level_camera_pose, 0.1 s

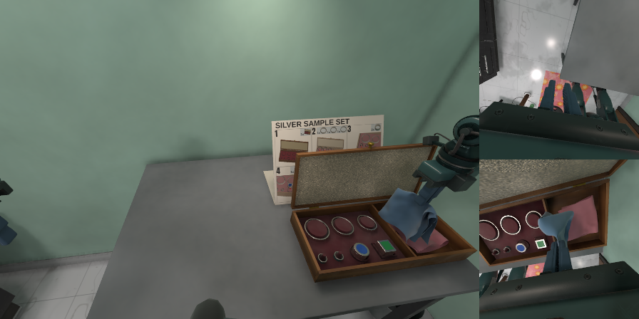R 483 398 347, 0 100 0, 99 0 15, 2. L -387 286 174, 0 100 -1, 99 0 14, 16. Base. Head -8 37. Camera 568, 0 60 80, 100 0 0
R621600337500600500599500515002 L403572293500600499599500514016 B500500500 E500500

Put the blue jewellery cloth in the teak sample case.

R627606338500600500599500515000
